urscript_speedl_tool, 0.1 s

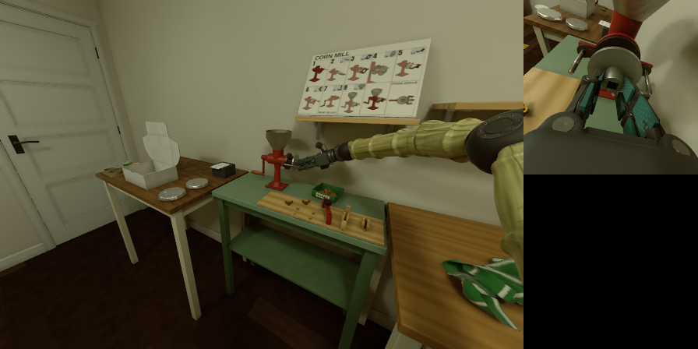R 207 277 869, -76 43 49, 54 -2 84, 31. Camera 1285, 0 36 93, 100 0 0

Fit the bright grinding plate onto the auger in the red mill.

speedl(in_tool([0.009, 0.004, 0.017, 0.01, 0.01, 0.03]), a=5)
rq_move(255)
